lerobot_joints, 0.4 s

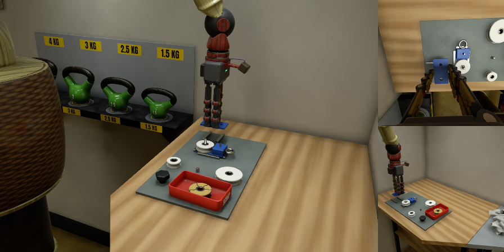R joints 45 51 -3 101 1 30 -148, 475 -436 939, 1 0 -100, -98 -21 -1, 41. Torso joints 367. Base. Camera -324 -907 1303, 75 53 -39, 59 -81 2
{"j1.pos": 44.8, "j2.pos": 51.3, "j3.pos": -2.6, "j4.pos": 100.8, "j5.pos": 0.8, "j6.pos": 30.0, "j7.pos": -147.8, "grip.pos": 31, "t1.pos": 366.8, "forward.pos": 0.0, "left.pos": 0.0, "turn_left.pos": 0.0}

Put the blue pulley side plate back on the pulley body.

{"j1.pos": 51.7, "j2.pos": 49.9, "j3.pos": -1.0, "j4.pos": 102.6, "j5.pos": 1.4, "j6.pos": 28.4, "j7.pos": -154.8, "grip.pos": 24, "t1.pos": 366.8, "forward.pos": 0.1, "left.pos": 0.0, "turn_left.pos": 0.0}
